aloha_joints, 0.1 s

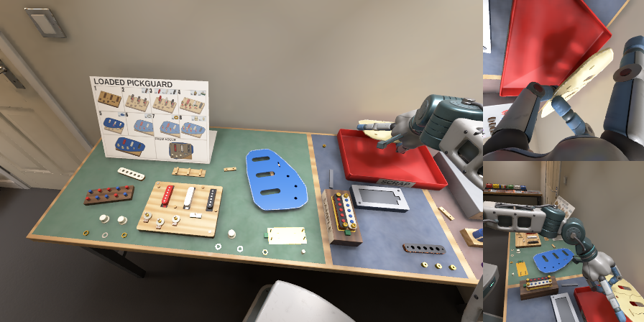R joints 51 -82 24 82 25 35 0, 709 60 164, 65 -1 -76, 75 17 64, 0, tips 0 -16 158, 124 0 138, 0 -13 130, -124 0 139. Torso joints 472. Base. Head 35 50. Camera 3 206 640, 52 36 -77, 57 -82 0
[0.882, -1.425, 0.425, 1.431, 0.430, 0.617, 0.001, 0.00, 0.000, -0.016, 0.158, 0.124, 0.000, 0.138, 0.000, -0.013, 0.130, -0.124, 0.000, 0.139, 0.472, 0.000, 0.000, 0.000, 0.606, 0.880]

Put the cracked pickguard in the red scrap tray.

[0.936, -1.473, 0.476, 1.451, 0.397, 0.548, 0.018, 0.00, 0.000, 0.017, 0.136, 0.124, 0.000, 0.138, 0.000, -0.025, 0.120, -0.124, 0.000, 0.138, 0.474, 0.000, 0.000, 0.000, 0.605, 0.880]
